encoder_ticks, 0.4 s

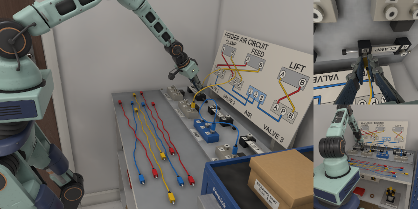R joints -20 60 -4 76 15 6 -11, 764 225 73, 59 17 -79, -28 96 0, 12. Torso joints 401. Base. Camera 272 -794 504, 23 87 -43, 97 -25 2
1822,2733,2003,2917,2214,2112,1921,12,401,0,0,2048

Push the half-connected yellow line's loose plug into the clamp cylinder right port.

1821,2733,2002,2919,2215,2111,1922,27,401,0,0,2048
